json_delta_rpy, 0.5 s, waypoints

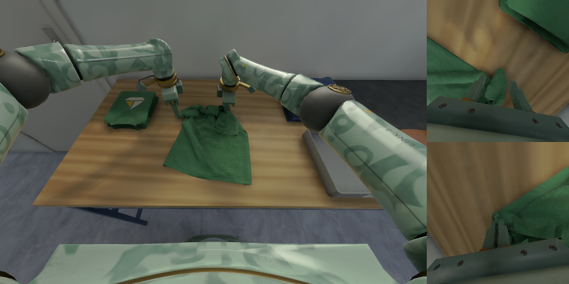R 661 -59 33, 21 1 -98, -98 1 -21, 4. L 612 151 68, 8 -2 -100, 97 21 8, 52. Base. Head 0 55. Camera 159 0 472, 57 0 -82, 0 -100 0

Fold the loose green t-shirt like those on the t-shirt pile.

{"right": {"position": {"x": 0.1, "y": -0.1, "z": -0.2}, "grip": 0.00}, "left": {"position": {"x": 5.5, "y": 0.8, "z": -27.3}, "rotation": {"roll": 1.6, "pitch": 0.0, "yaw": -10.4}}, "base": {"forward": 0.2, "left": 0.0, "turn_left": 0.0}}
